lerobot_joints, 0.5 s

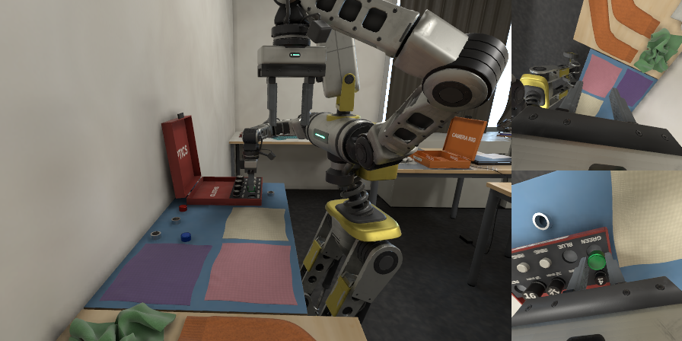R joints 65 71 -71 137 -99 92 -104, 297 -246 77, 0 0 -100, 20 98 0, 31. L joints 169 58 -132 98 130 -115 -57, 314 336 412, 0 0 -100, 100 -2 0, 50. Torso joints 418. Base. Camera 461 841 466, -16 -95 -28, -99 17 0
{"right_j1.pos": 64.6, "right_j2.pos": 71.0, "right_j3.pos": -71.3, "right_j4.pos": 137.2, "right_j5.pos": -99.5, "right_j6.pos": 92.3, "right_j7.pos": -103.7, "right_grip.pos": 28, "left_j1.pos": 169.5, "left_j2.pos": 58.0, "left_j3.pos": -131.9, "left_j4.pos": 97.7, "left_j5.pos": 130.2, "left_j6.pos": -115.1, "left_j7.pos": -57.4, "left_grip.pos": 45, "t1.pos": 417.7, "forward.pos": 0.0, "left.pos": 0.0, "turn_left.pos": 0.0}

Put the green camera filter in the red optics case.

{"right_j1.pos": 63.0, "right_j2.pos": 72.0, "right_j3.pos": -72.2, "right_j4.pos": 137.2, "right_j5.pos": -101.4, "right_j6.pos": 90.7, "right_j7.pos": -104.6, "right_grip.pos": 23, "left_j1.pos": 169.5, "left_j2.pos": 58.0, "left_j3.pos": -131.9, "left_j4.pos": 97.7, "left_j5.pos": 130.2, "left_j6.pos": -115.1, "left_j7.pos": -57.4, "left_grip.pos": 45, "t1.pos": 417.7, "forward.pos": -0.2, "left.pos": 0.0, "turn_left.pos": 0.0}
